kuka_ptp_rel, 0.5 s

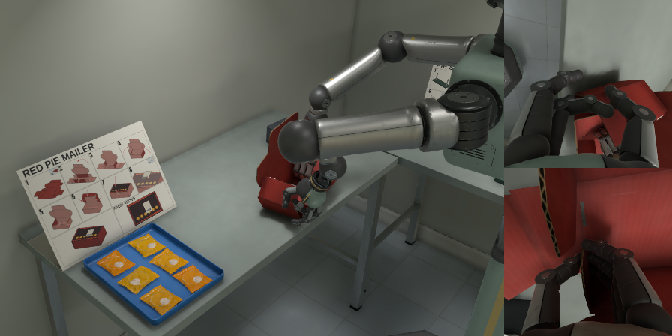R joints 84 12 -122 71 -54 0 61, 591 -101 19, 9 -1 -100, 0 100 -1, 0, tips 0 -12 143, 23 0 143, 0 3 145, -23 4 147. L joints 82 39 -118 117 -50 -46 -23, 490 162 63, 46 -3 -89, 89 -1 46, 0, tips 0 35 145, 23 -17 147, 0 22 103, -23 -30 146. Torso joints 815. Base. Camera -125 1383 1051, 46 -72 -52, -84 -55 2

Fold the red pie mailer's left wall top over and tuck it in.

R: PTP_REL {A1 0.02, A2 -0.07, A3 0.01, A4 0.01, A5 -0.06, A6 -0.02, A7 0.07}
L: PTP_REL {A1 -0.53, A2 -5.42, A3 2.15, A4 -0.33, A5 -7.80, A6 -2.10, A7 8.52}
L: GRIP(0.4)
